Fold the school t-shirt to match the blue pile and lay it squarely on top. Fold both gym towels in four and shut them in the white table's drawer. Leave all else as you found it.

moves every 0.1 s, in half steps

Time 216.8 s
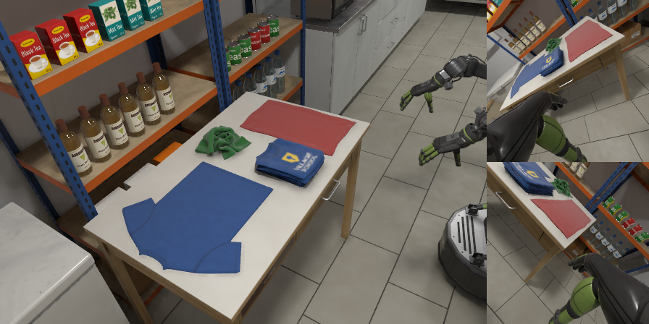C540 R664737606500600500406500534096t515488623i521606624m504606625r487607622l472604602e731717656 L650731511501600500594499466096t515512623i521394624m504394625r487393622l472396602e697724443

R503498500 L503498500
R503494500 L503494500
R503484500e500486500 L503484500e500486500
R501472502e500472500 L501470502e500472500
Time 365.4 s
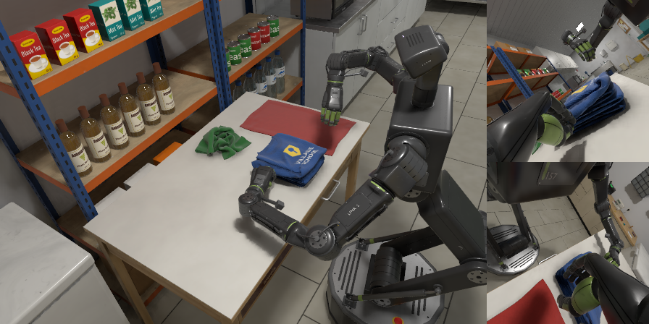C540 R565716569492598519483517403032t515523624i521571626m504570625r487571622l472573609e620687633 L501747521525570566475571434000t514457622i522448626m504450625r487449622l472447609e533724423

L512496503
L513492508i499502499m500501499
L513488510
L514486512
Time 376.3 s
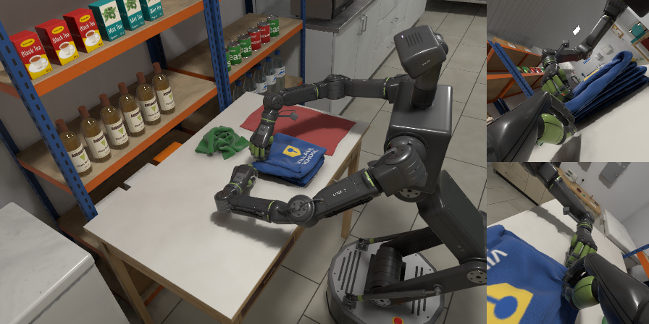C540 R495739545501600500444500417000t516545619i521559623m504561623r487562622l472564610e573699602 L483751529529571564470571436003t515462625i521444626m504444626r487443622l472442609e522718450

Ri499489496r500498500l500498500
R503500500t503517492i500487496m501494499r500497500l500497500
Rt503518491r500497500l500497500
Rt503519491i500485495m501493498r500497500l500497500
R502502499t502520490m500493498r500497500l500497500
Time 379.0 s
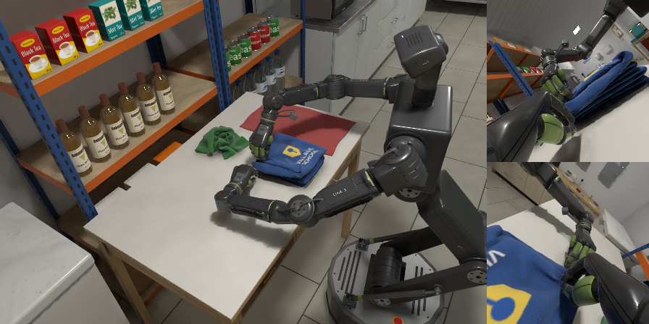C540 R495739545500600500443500418000t518546621i522559626m504555624r487552622l472554610e573699601 L483751529529571564470571436003t515462625i521444626m504444626r487443622l472442609e522718450

R506492498
R506484498
R507478500
R507474502
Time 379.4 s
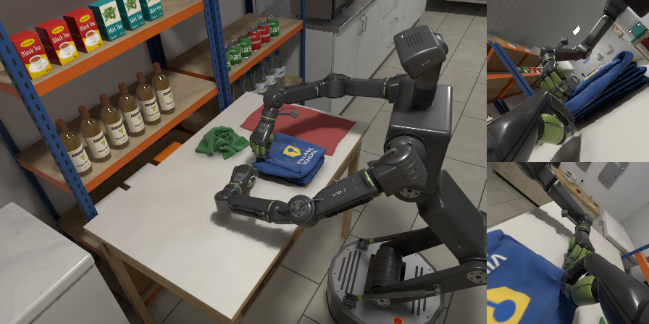C540 R495736545500600500443500418000t518546621i523559626m504554624r487552622l472554610e573698602 L483751529529571564470571436003t515462625i521444626m504444626r487443622l472442609e523718450

R508472504
R508470504
R510470503498500501500
R511470504494500505500
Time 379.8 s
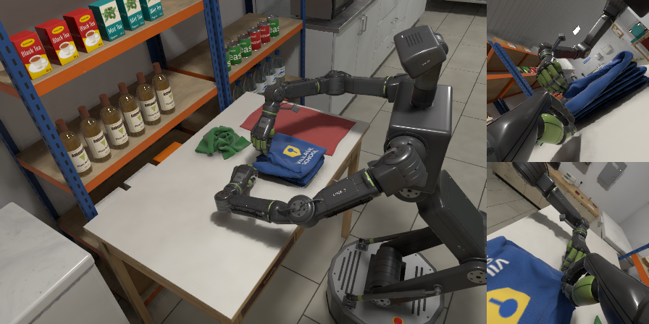C540 R497730545499600499443499418000t518546621i523559626m505554624r487552622l472554610e573696603 L483751529529571564470571436003t515462625i521444626m504444626r487443622l472442609e523718450

R513470508492500506500
R514472509492500506500
R516472508489500506500
R516474508489500506500
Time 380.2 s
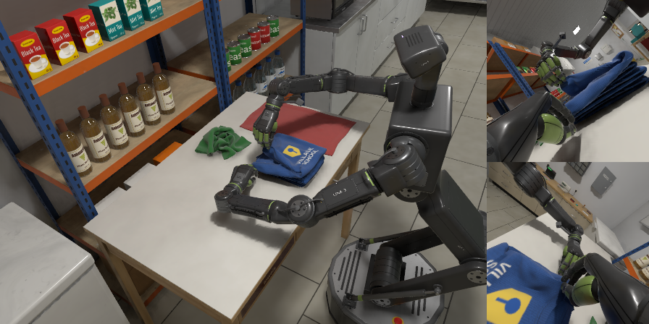C540 R499724547495600492443490418000t518546621i523559626m505554624r487552622l472554610e577696607 L483751529529571564470571436003t515462625i521444626m504444626r487443622l472442609e523718450

R516476508492500506500
R514478509494500505500
R513482508494500505500
R512484506495500504500
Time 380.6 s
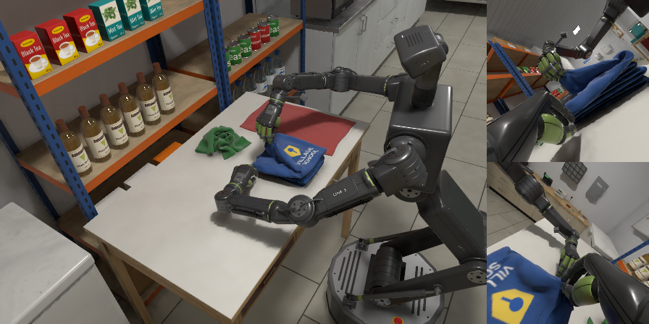C540 R502720548491599487444484419000t518546621i523559626m505554624r487552622l472554610e581697611 L483751529529571564470571436003t515462625i521444626m504444626r487443622l472442609e523718450

R511488504497500502500
hold
hold
hold
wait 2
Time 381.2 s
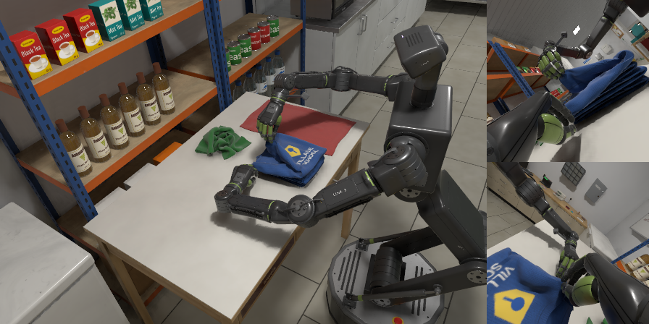C540 R502719549490599486444483419000t518546621i523559626m505554624r487552622l472554610e582697612 L483751529529571564470571436003t515462625i521444626m504444626r487443622l472442609e522718450

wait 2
R503498500498500501500 L503490500
R504496499 L503484500502502499500
R507496502498500501500 L502478499503502498500
R507496502498500501500 L504474499503502498500
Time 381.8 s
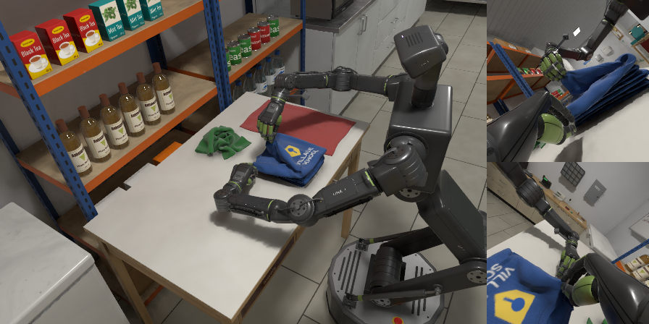C540 R503719549490598485444482419000t518546621i523559626m505554624r487552622l472554610e582697613 L483748529530570565470572437003t515462625i521444626m504444626r487443622l472442609e522718451

R507498502498500501500 L504472499503502498500
R507496502498500501500 L503470498503502498500
R506496505497500502500 L503470498504504499500
R506496505 L504472499504504499500
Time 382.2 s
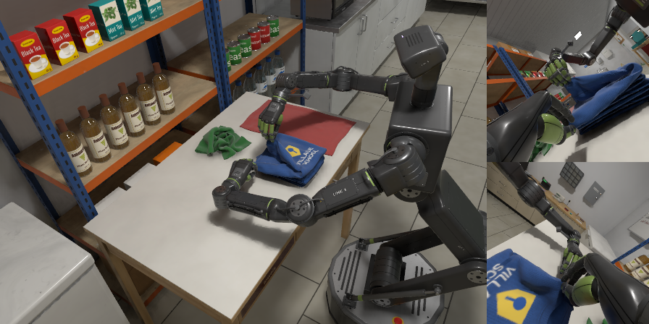C540 R504719549489598484444480419000t518546621i523559626m505554624r487552622l472554610e584698614 L483742528533568566470574439003t515462625i521444626m504444626r487443622l472442609e522717450

R509496506497500502500 L508472507505504496500
R510494503 L512472513505504496500
R510496503497500502500 L519474518506504498500
R508496504 L522478523506502498500
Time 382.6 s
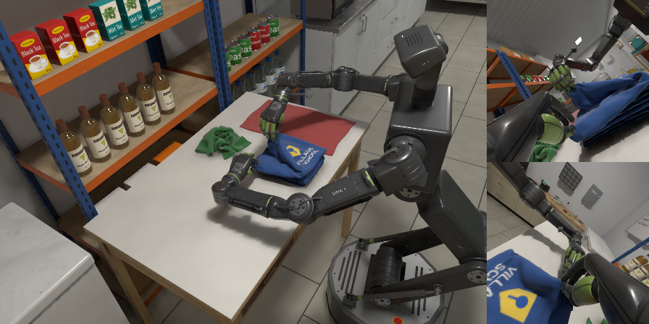C540 R505718550487597482445478420000t518546621i523559626m505554624r487552622l472554610e585699615 L485737531536564567470576443003t515462625i521444626m504444626r487443622l472442609e521716450

R508496504498500501500 L521486524506502498500
R508494504497498502500e508498507 L521492524505502496500
R508496504 L518500524
R507496502498500501500 L516504521
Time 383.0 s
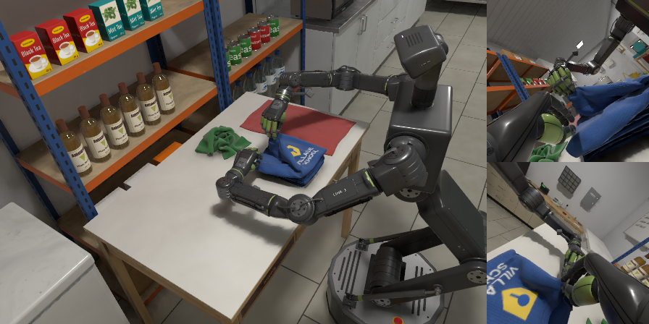C540 R506718551486597480445476420000t518546621i523559626m505554624r487552622l472554610e587699616 L489736536538562569471579446003t515462625i521444626m504444626r487443622l472442609e522718452

R507496502498500501500 L515508516
R505496504498500501500 L514510515
R504498502498500501500 L512510513
R504498499498500501500 L511508512
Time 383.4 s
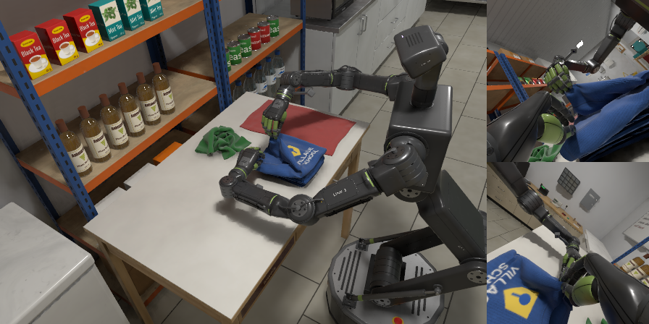C540 R507718552485597479445474420000t518546621i523559626m505554624r487552622l472554610e588699617 L491738540538561569471579446003t515462625i521444626m504444626r487443622l472442609e523720453

hold
R503496500
L502498499
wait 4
L503500500
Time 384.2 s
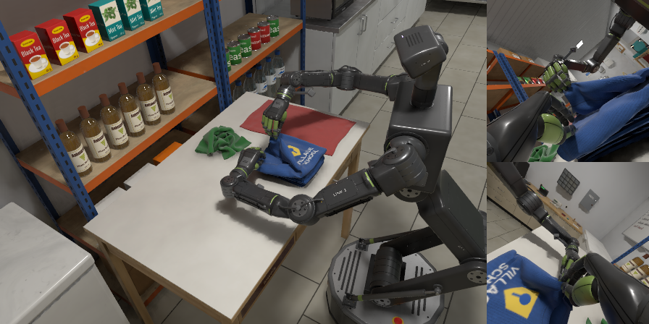C540 R507717552485597478446474420000t518546621i523559626m505554624r487552622l472554610e589699617 L492739541538562569471579446003t515462625i521444626m504444626r487443622l472442609e524721453

hold
L503500498
L503500498
L502500499
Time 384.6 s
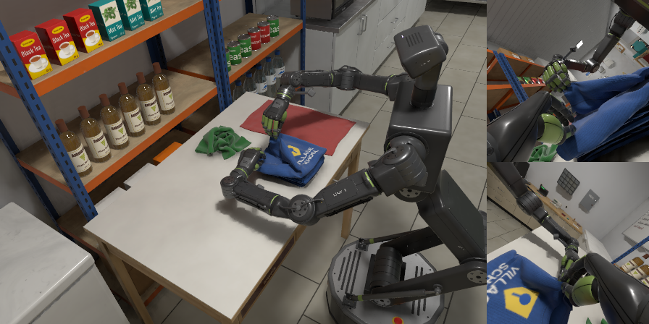C540 R507717552485597478446474420000t518546621i523559626m505554624r487552622l472554610e589699617 L492739541538562569471579446003t515462625i521444626m504444626r487443622l472442609e524721453

L503500500
L503500500
hold
L502500499
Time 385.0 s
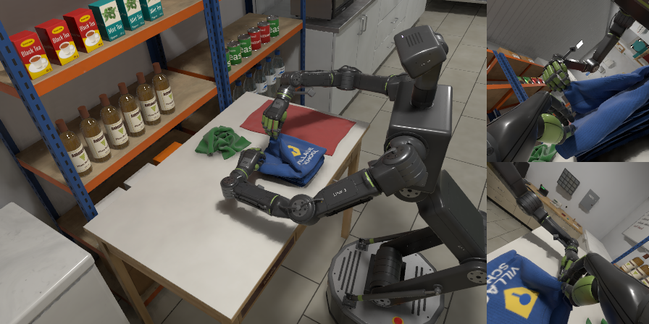C540 R507717552485597478446474420000t518546621i523559626m505554624r487552622l472554610e589699617 L492740541538561569471579446002t515461625i521444626m504444626r487443622l472442609e524721454

L502500499t500501500
hold
L503500500t500502500
hold
Lt500503500
hold
Lt499503500
hold
Lt499503501
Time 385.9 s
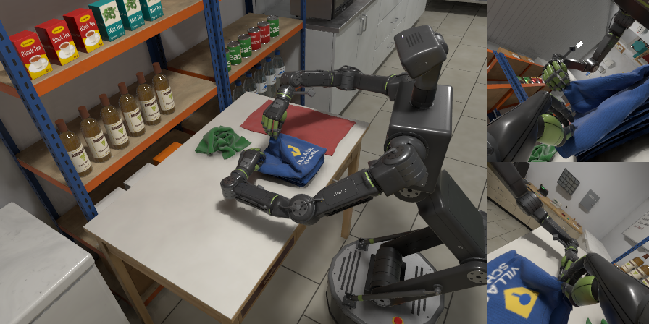C540 R507717552485597478446474420000t518546621i523559626m505554624r487552622l472554610e589699617 L492740541538562569471579446002t515461623i521444626m504444626r487443622l472442609e524721454

L506498501t499504501
L508500504
L509500508
L511498512
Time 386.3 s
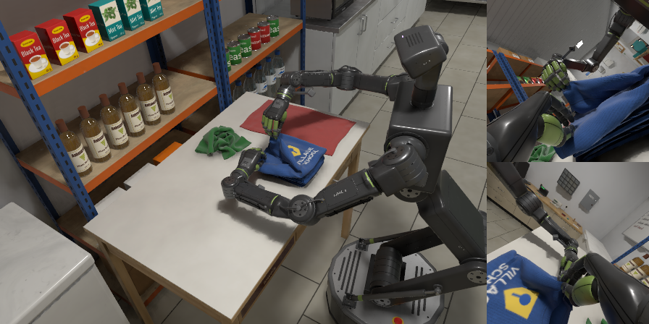C540 R507717552485597478446474420000t518546621i523559626m505554624r487552622l472554610e589699617 L493740541538562569471579446003t514462624i521444626m504444626r487443622l472442609e524721454

L514498515t500504502
L512500513
L512500513t501503502
L512498513
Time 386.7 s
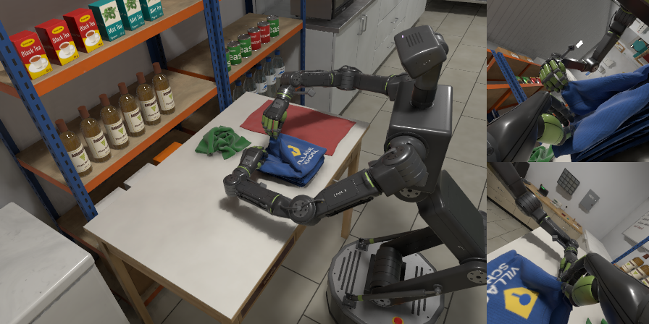C540 R507717552485597478446474420000t518546621i523559626m505554624r487552622l472554610e589699617 L495740544538562569471579446003t514462625i521444626m504444626r487443622l472442609e524722454

L512498513
L513500510
L512500509t501503500
L508500507
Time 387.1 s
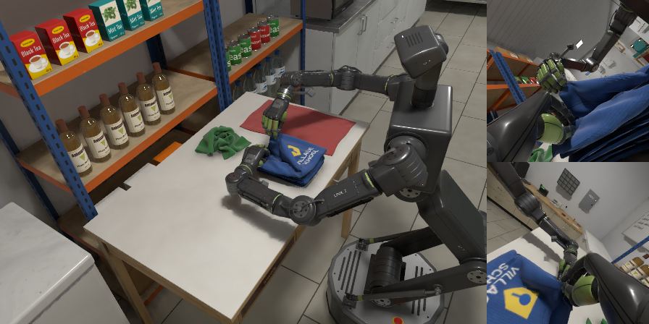C540 R507717552485597478446474420000t518546621i523559626m505554624r487552622l472554610e589699617 L496740546538562569471579446003t515462625i521444626m504444626r487443622l472442609e525723455

hold
hold
hold
R503498500 L506498505
R504496502 L509498508
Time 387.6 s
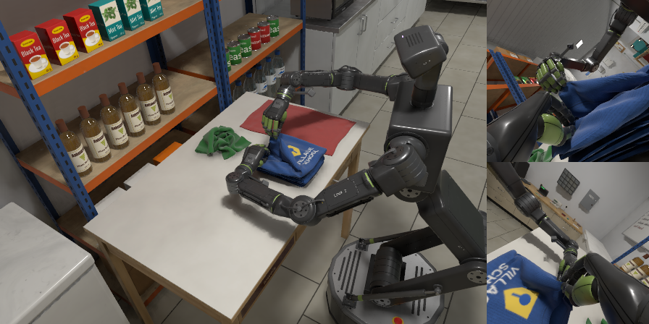C540 R507717552485597478446474420000t518546621i523559626m505554624r487552622l472554610e589699617 L497740547538562569471579446004t515463624i521444626m504444626r487443622l472442609e525723455

L510498510
R505494504 L511498512
L511498512t500502501
R505496504 L511498512
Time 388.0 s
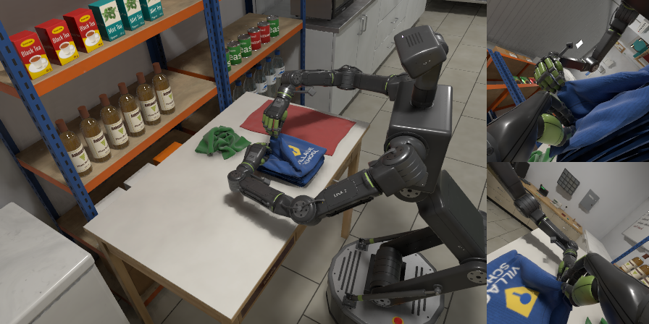C540 R508717552485596478446474420000t518546621i523559626m505554624r487552622l472554610e589699618 L498740549538562569471579446004t515463625i521444626m504444626r487443622l472442609e525724456

R504496502 L509498508t500501500
R504496502 L508498507
hold
Lt499500500
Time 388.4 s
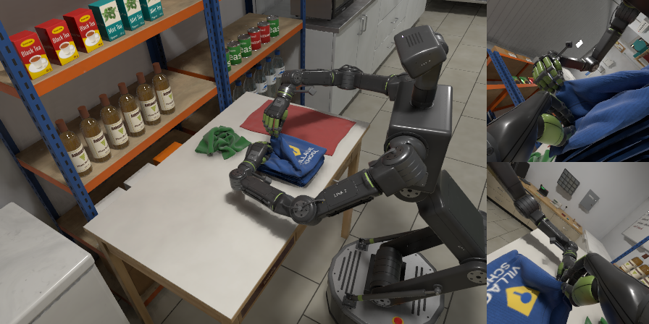C540 R508716553485596478446474420000t518546621i523559626m505554624r487552622l472554610e589699618 L499740550538562569471579446004t515463624i521444626m504444626r487443622l472442609e526724456

L503498500
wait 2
L502494499
L502492499
L502490499
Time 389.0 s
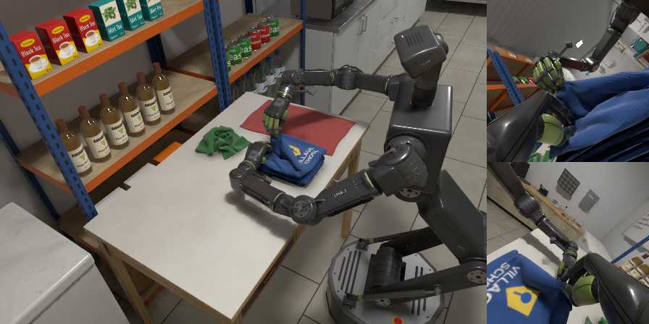C540 R508717553485597478446474420000t518546621i523559626m505554624r487552622l472554610e589699618 L500739550538562569471579446004t515463624i521444626m504444626r487443622l472442609e526724456

L502488499
L500484497t500499500
L499482496
L496482491
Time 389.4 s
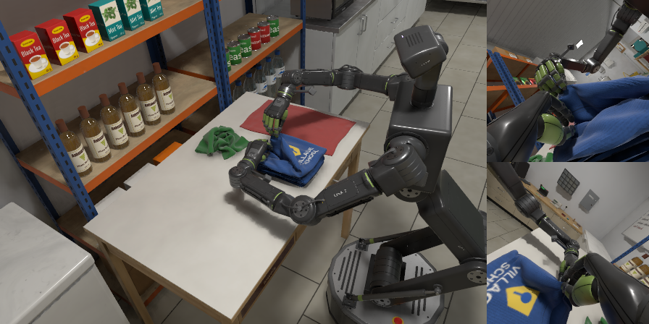C540 R508717553485597478446474420000t518546621i523559626m505554624r487552622l472554610e589699618 L499736550538562569471579446003t515462625i521444626m504444626r487443622l472442609e525723455

L491480482
L484478472
L478480461498500501500
L475482456495494504500e490480470
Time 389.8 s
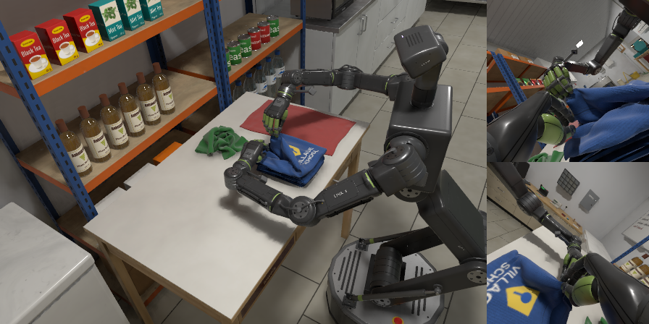C540 R508717553485596478446474420000t518546621i523559626m505554624r487552622l472554610e589699618 L495732543537562569471578445003t515462624i521444626m504444626r487443622l472442609e524721452

L475484454489490506500
L475486451486488508500
L474488449484486509500
L475486451483484508500
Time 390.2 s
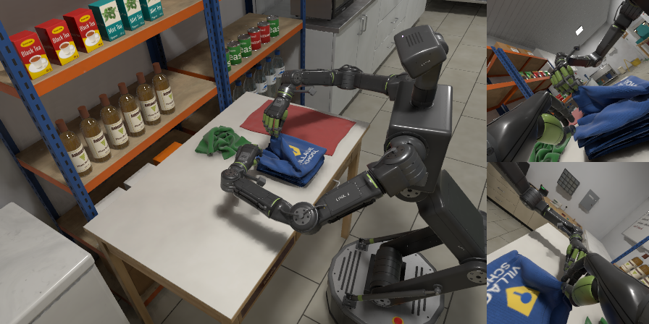C540 R508717553485597478446474420000t518546621i523559626m505554624r487552622l472554610e590699618 L488730533527571565473570434003t515462624i521444626m504444626r487443622l472442609e523717442

L479486456480482507500
L483484460479480506500
L485480464478478504500
L488480467478476504500e501464452
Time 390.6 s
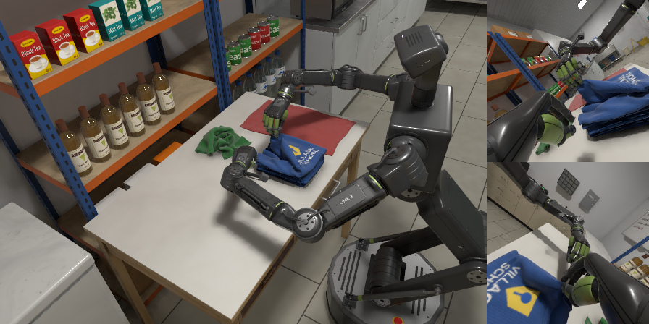C540 R508717553485597478446474420000t518546621i523559626m505554624r487552622l472554610e590699618 L483728524514582556481557420003t515462624i521444626m504444626r487443622l472442609e523712431

L490480470478478504500e502462456
L492480473481480504500e501464464
L492482476482482503500
L493482480484482502500
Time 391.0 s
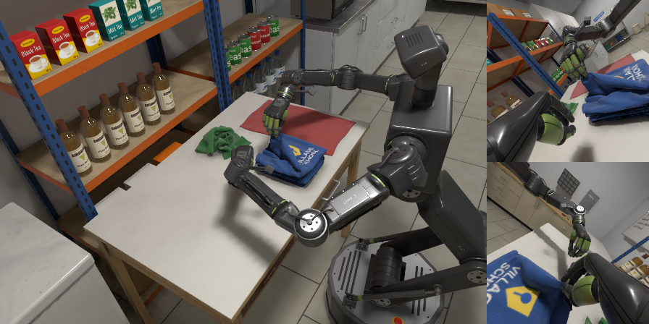C540 R508717553485597478446474420000t518546621i523559626m505554624r487552622l472554610e589699618 L481724518505589545493545411003t515462624i521444626m504444626r487443622l472442609e524704422

L495482484487484502500
L498486487490488503500
L500488490491490502500
L501492494494494502500
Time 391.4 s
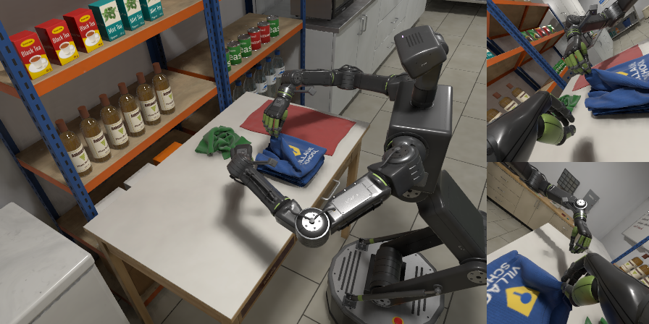C540 R508716553485597478446474420000t518546621i523559626m505554624r487552622l472554610e589699618 L479722515500592538500538408003t515462624i521444626m504444626r487443622l472442609e524700418

hold
hold
hold
R498498497
R492500493502500499500
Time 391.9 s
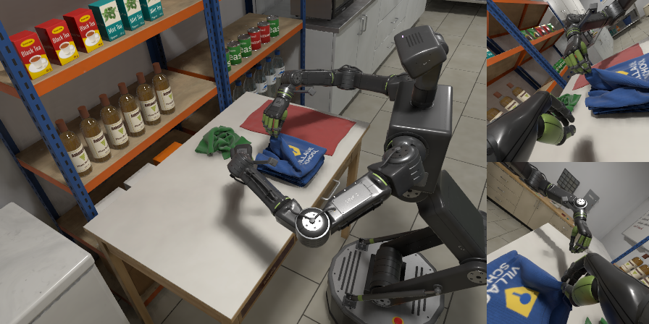C540 R507717552485597479446474420000t518546621i523559626m505554624r487552622l472554610e589699618 L479722515499593538501538407003t515462624i521444626m504444626r487443622l472442609e524700418

R488504491503500498500
R486506488503500498500
R485508486503500498500
R484508485505500496500
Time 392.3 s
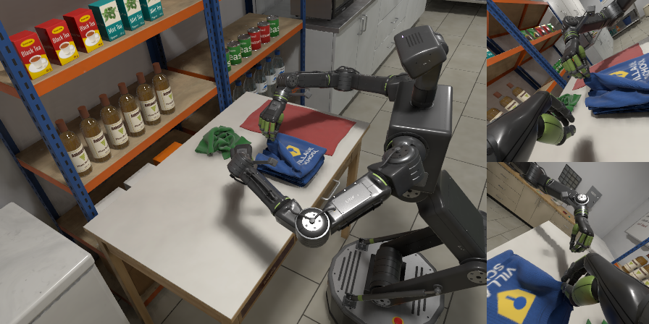C540 R504719550488597481445477420000t518546621i523559626m505554624r487552622l472554610e585699615 L479722515499593538500538407003t515462624i521444626m504444626r487443622l472442609e524700418

R482512486506500498500
R482514486506502498500
R482514486506502495500
R479516486506500495500
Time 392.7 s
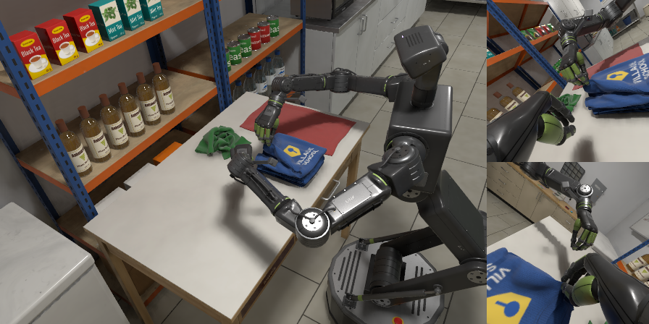C540 R499722547491599486444483419000t518546621i523559626m505554624r487552622l472554610e580698610 L479722515499593538500538407003t515462624i521444626m504444626r487443622l472442609e524700418

R479520486509500496500
R480520487509500496500
R482520489508500494500t501525486
R486522491508500494500
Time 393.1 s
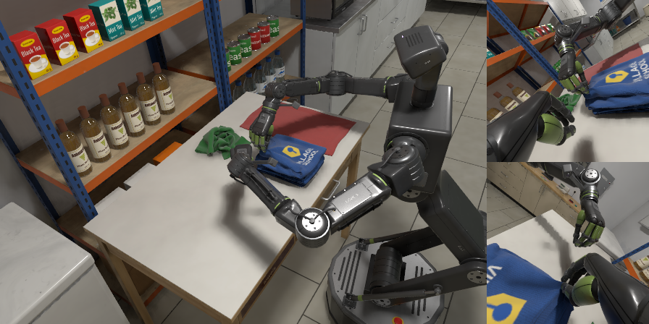C540 R494727544495600492443491418000t518546621i523559626m505554624r487552622l472554610e574697604 L479722515499593538500538407003t515462624i521444626m504444626r487443622l472442609e525700418

R492524493509500496500
R499522498508500497500
R503520500508500497500
R503520500505500496500 L504496502
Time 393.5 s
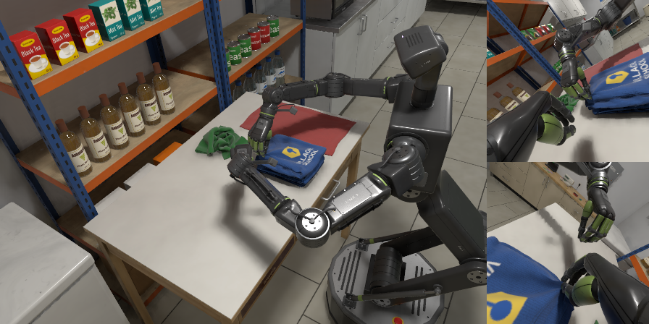C540 R494732544498600498443498418000t518546621i523559626m505554624r487552622l472554610e572697601 L479722515499593538500538407003t515462624i521444626m504444626r487443622l472442609e525700418

R503516500503500498500
R503512500503500498500
R503506500
hold
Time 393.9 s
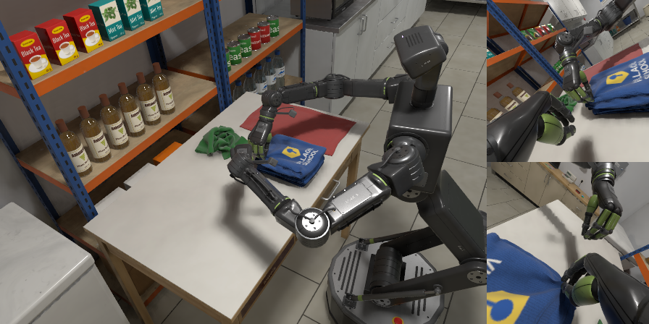C540 R494735543500600500443500418000t518546621i523559626m505554624r487552622l472554610e571698600 L479722515499593538500538407003t515462624i521444626m504444626r487443622l472442609e524699418

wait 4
R502496503
hold
hold
hold
R504498502t501521489i497482493m500496498r500501500l500501500
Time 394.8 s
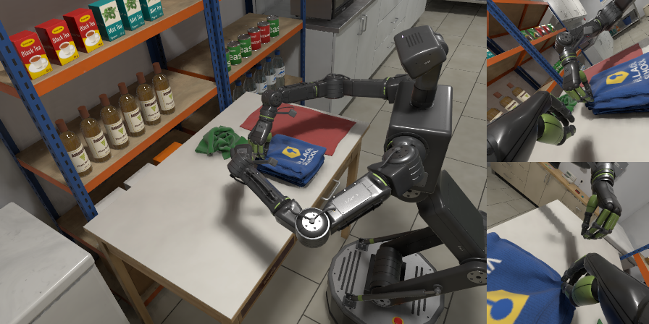C540 R494735544500600500443500418000t518546621i523559626m505554624r487552622l472554610e571698600 L479722515499593538500538407003t515462624i521444626m504444626r487443622l472442609e524699418

Rt499506497i498492497m500503500r500507500l500506500
Rt498487502i499504499m500511501r500514500l500513500
Rt498480503i500508500m500513502r500511500l500513500
Rt498478503i500509500m500512502r500509500
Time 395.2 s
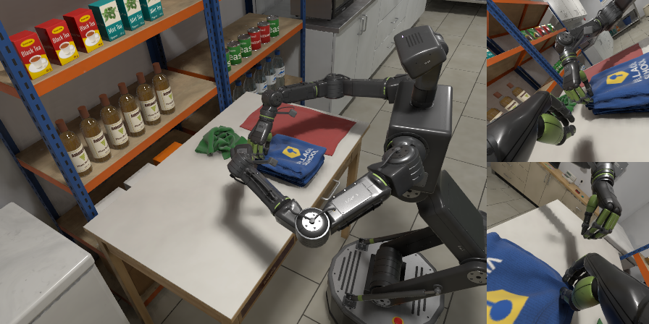C540 R494735544500600500443500418016t516533624i521564625m504565625r487564622l472566610e572698600 L479722515499593538500538407003t515462624i521444626m504444626r487443622l472442609e524699418

Rt499488502m500505501r500505500l500505500
Rt500496500i500502500
Rt500501500
Ri500499500
hold
R504498502
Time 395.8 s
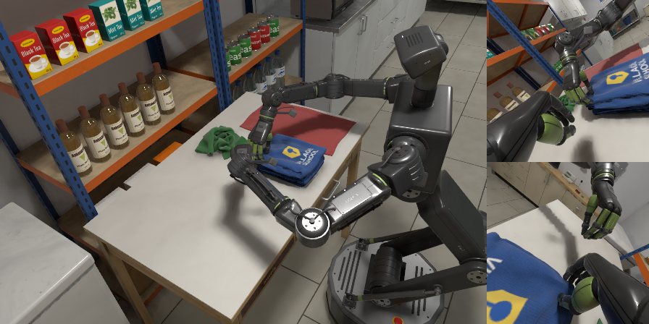C540 R494735544500600500443500418026t515526624i521567625m504568626r487568622l472570610e572698600 L479722515499593538500538407003t515462624i521444626m504444626r487443622l472442609e524699418

hold
hold
R504496502
hold
hold
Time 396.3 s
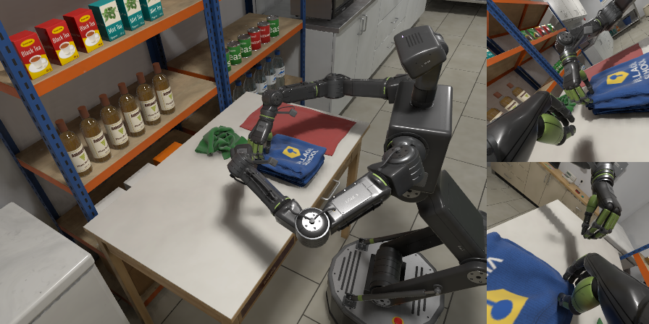C540 R494735544500600500443500418026t515526624i521567625m504568626r487568622l472570610e572698601 L479722515499593538500538407003t515462624i521444626m504444626r487443622l472442609e524699418

R503492500
R503486500
R503476500e494482499
R503466500
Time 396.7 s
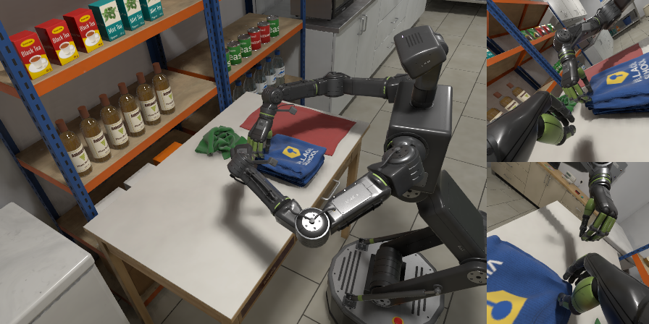C540 R494731544500600500443500418026t515526624i521567625m504568626r487568622l472570610e572696601 L479722515499593538500538407003t515462624i521444626m504444626r487443622l472442609e524699418

R502460503500502500500
R505462504500508500500
R509462508500512500500
R512460516500514500500
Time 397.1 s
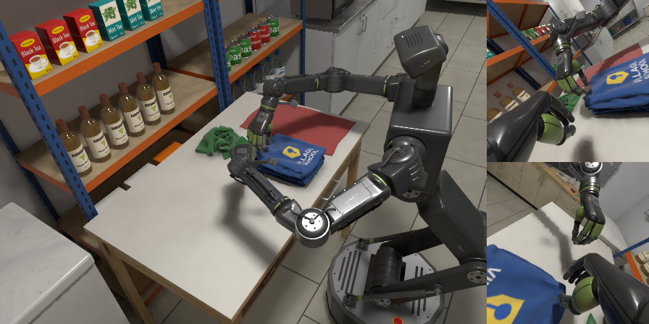C540 R495723545500600500438500421026t515526624i521567625m504568626r487568622l472570610e572692602 L479722515499593538500538407003t515462624i521444626m504444626r487443622l472442609e524699418

R515460524500516500500
R517464530500516500500
R520474533500518500500
R521482534502520499500
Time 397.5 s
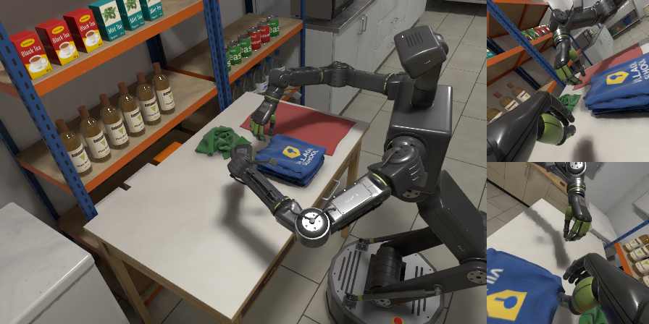C540 R498717552500600500428500430026t515526624i521567625m504568626r487568622l472570610e576688608 L479722515499593538500538407003t515462624i521444626m504444626r487443622l472442609e524699418

R523486538502522499500
R525490544500522500500
R527490550500524500500e538488537
R528490557500524500500
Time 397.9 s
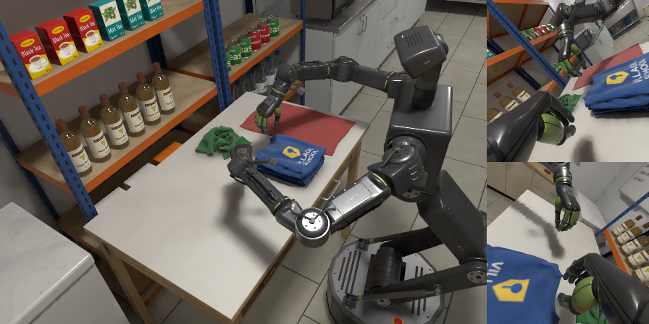C540 R503715561500600500417500444026t515526624i521567625m504568626r487568622l472570610e583687615 L479722515499593538500538407003t515462624i521444626m504444626r487443622l472442609e524700418

R531490562500524500500
R532494566500524500500
R534494572500524500500
R535494576500522500500
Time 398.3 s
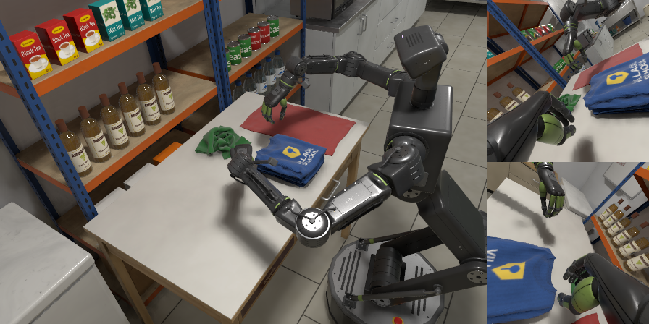C540 R510714576500600500409500459026t515526624i521567625m504568626r487568622l472570610e593686623 L479722515499593538500538407003t515462624i521444626m504444626r487443622l472442609e525700418

R539494581500522500500
R539496586500524500500
R541496592500524500500
R544496595502524499500e564492525
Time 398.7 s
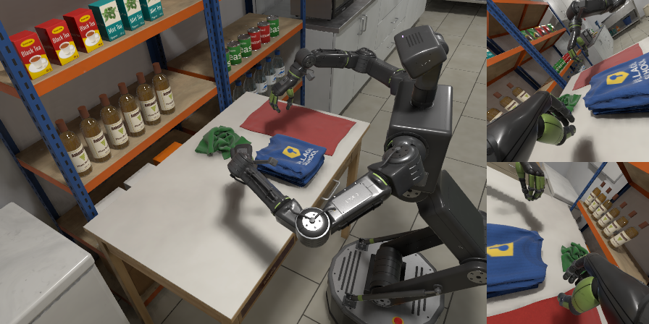C540 R518713595500600500403500476026t515526624i521567625m504568626r487568622l472570610e607686630 L479722515499593538500538407003t515462624i521444626m504444626r487443622l472442609e524700418

R535498574502518499500e550494517
R518498537e523496508
R503498508500502500500
hold
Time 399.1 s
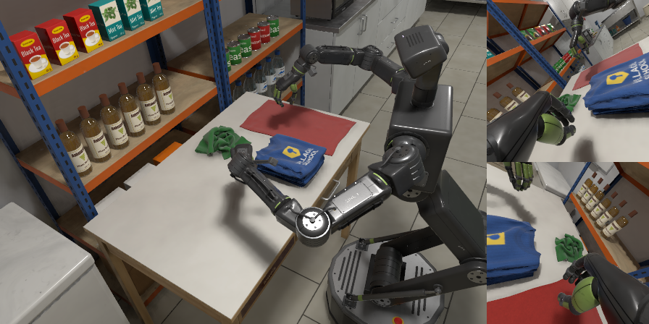C540 R521713602500600500402500482026t515526624i521567625m504568626r487568622l472570610e614685632 L479722515499593537500537407003t515462624i521444626m504444626r487443622l472442609e524700418

hold
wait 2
R503498498
hold
hold
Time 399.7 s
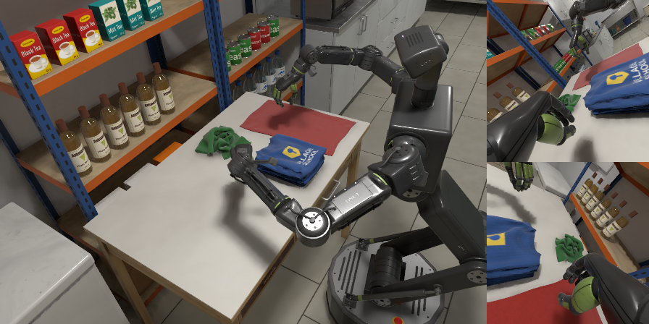C540 R521713602500600500402500482026t515526624i521567625m504568626r487568622l472570610e614685632 L479722515499593538500538407003t515462624i521444626m504444626r487443622l472442609e524699418

hold
R493500498500502500500t500503500i500499500m500499500r500498500l500498500 L499498506499492498500t500510500i500491500m500490500r500491500l499490500
R483502498500506500500t501509498i500496499m500497499 L496498511495484496500
R474506499500508500500t500504499i500499499m500498499 L493498518494478495500r500492500l500493500
